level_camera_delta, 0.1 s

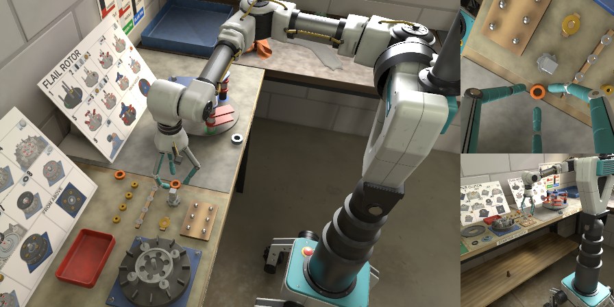R -116 793 633, 0 100 0, -98 0 20, 45, tips 0 -29 199, 25 15 199, -25 14 199. Base. Camera 1624, 4 73 68, 100 -5 0

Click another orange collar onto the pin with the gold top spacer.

R500514499500500500499t500501500i500500500m501500500 B500500500
